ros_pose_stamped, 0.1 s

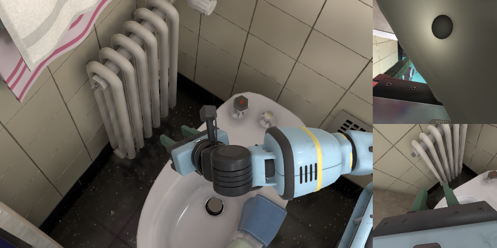R 540 -433 697, 70 -21 -69, -43 -89 -16, 40. L 495 -59 758, 0 0 -100, 0 -100 0, 110. Camera 344 -130 1621, 19 -34 -92, -82 -57 3
right_pose: {position: {x: 0.5402, y: -0.4325, z: 0.6968}, orientation: {x: 0.888, y: -0.234, z: 0.396, w: 0.012}}
right_gripper: {position: 0.0404}
left_pose: {position: {x: 0.4951, y: -0.0590, z: 0.7579}, orientation: {x: -1.000, y: -0.001, z: 0.000, w: 0.000}}
left_gripper: {position: 0.1100}

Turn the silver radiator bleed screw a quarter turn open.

right_pose: {position: {x: 0.5807, y: -0.4161, z: 0.6731}, orientation: {x: 0.840, y: -0.333, z: 0.428, w: 0.017}}
left_pose: {position: {x: 0.4953, y: -0.0589, z: 0.7578}, orientation: {x: -1.000, y: -0.001, z: 0.000, w: 0.000}}
